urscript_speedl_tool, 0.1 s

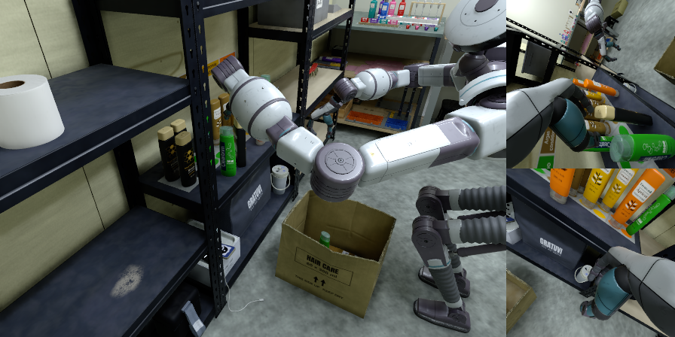R 334 760 1444, 13 99 -7, -87 15 46, 51, tips 21 22 153, 30 93 155, 6 94 155. L -76 500 1132, -38 86 34, -58 7 -81, 47, tips 21 -25 153, 30 -92 154, 6 -92 154. Base. Camera 1339, 0 55 83, 100 0 0

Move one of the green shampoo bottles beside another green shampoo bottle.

speedl(in_tool([0.000, 0.000, 0.000, 0.00, 0.00, 0.00]), a=5) # right
rq_move(146) # right
set_thumb([0.000, 0.000, 0.000]) # right
set_index([0.000, 0.000, 0.000]) # right
set_middle([0.000, 0.000, 0.000]) # right
speedl(in_tool([0.021, 0.105, 0.000, -0.35, 0.10, -0.91]), a=5) # left
rq_move(153) # left
set_thumb([0.000, 0.000, 0.000]) # left
set_index([0.000, 0.000, 0.000]) # left
set_middle([0.000, 0.000, 0.000]) # left
set_base([0.000, 0.000, 0.00])
